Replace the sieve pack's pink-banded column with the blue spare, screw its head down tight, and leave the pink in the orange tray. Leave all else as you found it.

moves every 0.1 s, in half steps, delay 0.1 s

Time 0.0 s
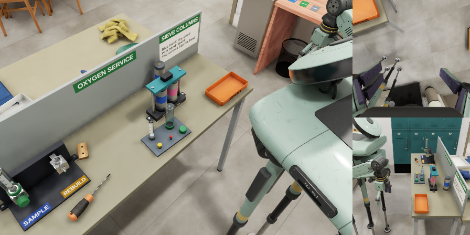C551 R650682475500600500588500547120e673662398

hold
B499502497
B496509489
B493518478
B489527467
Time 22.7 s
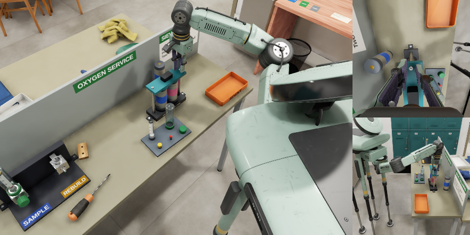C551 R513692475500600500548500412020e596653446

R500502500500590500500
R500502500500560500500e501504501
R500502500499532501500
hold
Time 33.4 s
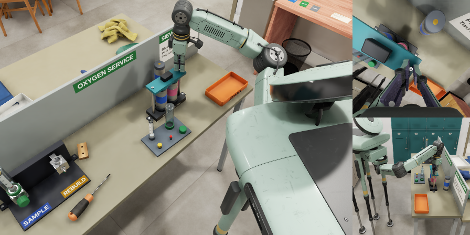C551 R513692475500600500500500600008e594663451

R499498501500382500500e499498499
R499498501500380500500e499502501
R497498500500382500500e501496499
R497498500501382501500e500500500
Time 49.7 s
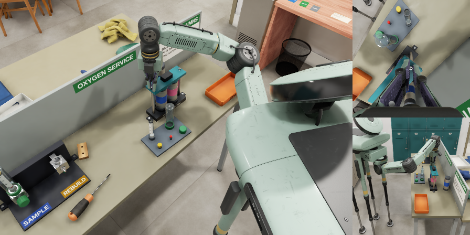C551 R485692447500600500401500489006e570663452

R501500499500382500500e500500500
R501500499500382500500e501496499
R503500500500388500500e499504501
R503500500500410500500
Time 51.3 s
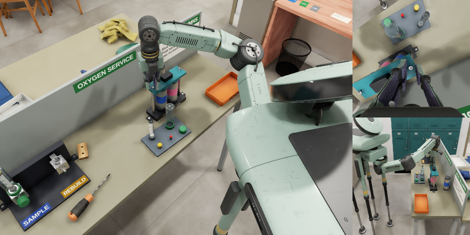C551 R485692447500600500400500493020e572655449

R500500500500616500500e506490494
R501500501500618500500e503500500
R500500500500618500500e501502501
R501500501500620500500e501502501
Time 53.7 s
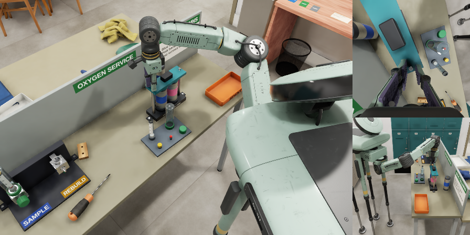C551 R486692447500600500535500406020e574652447

R500502500500500500487
hold
hold
hold
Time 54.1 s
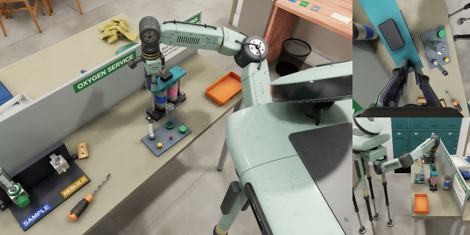C551 R486692447500600500535500406009e574652447

hold
hold
hold
hold
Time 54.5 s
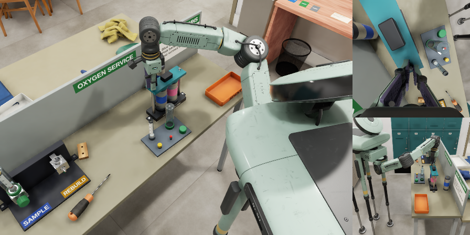C551 R486692447500600500535500406008e574652447

R501500501500454500500
R501500501500408500500
R501500501500382500500
R500500503500382500500e487536516
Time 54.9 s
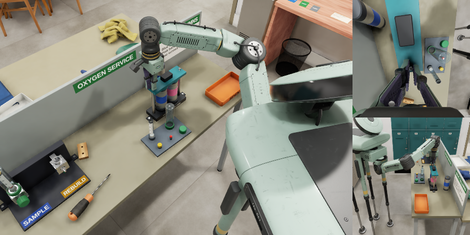C551 R486692447500600500577500436008e572658450

R500500503500384500500
R500498503500382500500
R500498503500382500500e496512504
R500498503500384500500e501496499
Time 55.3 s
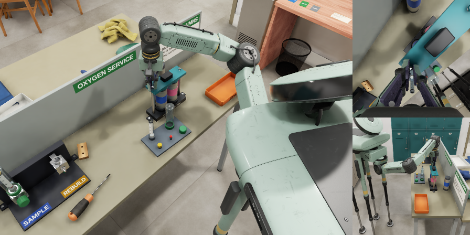C551 R486692447500600500599500513007e570663452

R500500503501382501500e500498500
R500500503500382500500e501496499
R499500501500380500500e497502500
R499500501500382500500e503494497
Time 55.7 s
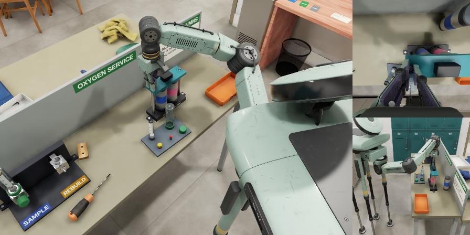C551 R486692447500600500558500582007e570663452

R499500501501380501500e500500500
R499500501501382501500e501494499
R499500501500380500500e499498499
R499500501500380500500e497500500
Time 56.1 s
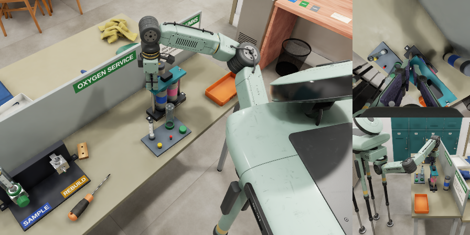C551 R485692447500600500477500597007e570662452

R500498500500384500500e501496499
R500498500501382501500e499504501
R500498500501380501500e500500500
R500498500500380500500e499498499
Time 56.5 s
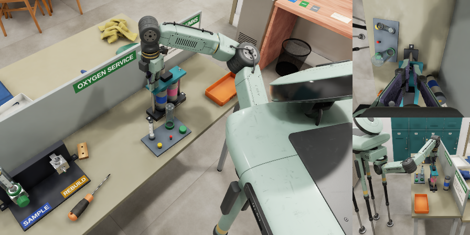C551 R485692447500600500413500549007e570663452

R500500500501380499500e497500500
R500500500501384501500e501496499
R500500500501382501500e499502501
R500500500500382500500e503494497
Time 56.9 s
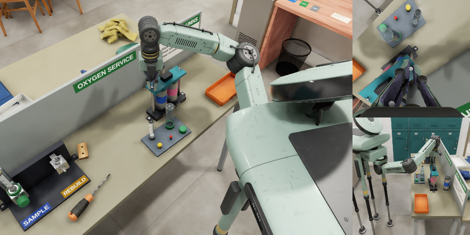C551 R485692447499600500405499469007e570663452

R501500501500380500500e500500500
R501500501500386500500
R501500501501410501500e493518507
R501500501501440501512
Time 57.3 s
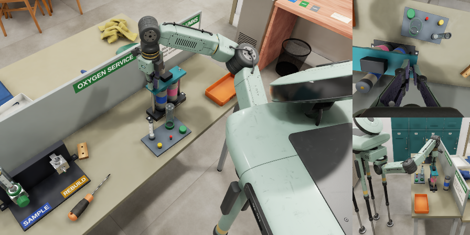C551 R485692447500600499453499412007e569665453

R501500501501470501500
R500500500500488500500
R500500500
R499500499500508500500
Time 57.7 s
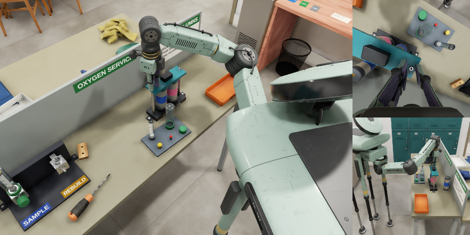C551 R485692447499600500466500406020e569666453

R500498500500548500500e503484494
R499500501500590500500
R499498501500612500500e511468489
R500500500500616500500
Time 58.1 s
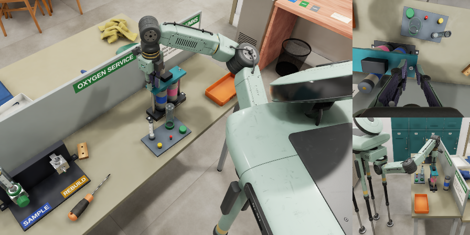C551 R485692447500600500424500435020e570662452

R500498500500618500500e511462486
R500500500500616500500
R500500503500618500500e511462483
R499500501499620501500e507478490
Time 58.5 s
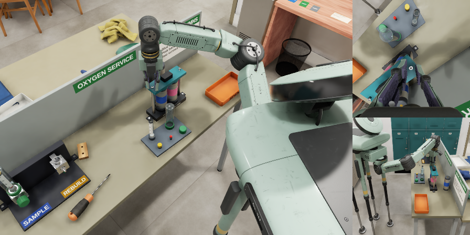C551 R485692447500600500401500513020e572655449

R501498501499618501500
R501500501500618500500e500502500
R501500501499618499500
R500500500500618500500e497506503
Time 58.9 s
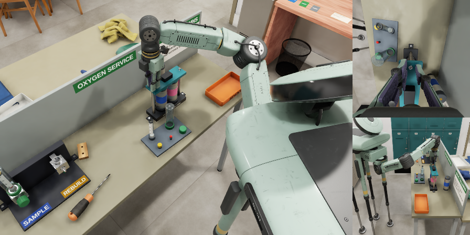C551 R485692448500600500442500582020e573654448

R501500501500620500500
R501502499500620500500e500504503
R501500499500618500500e503500500
R501500499500616500500e500504503
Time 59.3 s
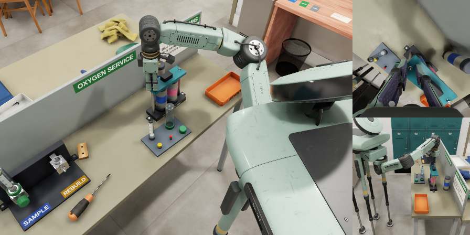C551 R486692447500600500523500597020e573654448

R501500501500616500500e501498499
R500500500500616500500e500502500
R500500500500618500500e501498499
R500500497499618501500e501502501
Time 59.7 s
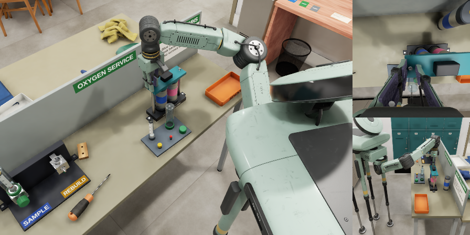C551 R486692447500600500587500550020e573653448

R501500499499620501500e503500500
R500500500500620500500e499508504
R500500500500616500500
R499502499500616500500e497506503
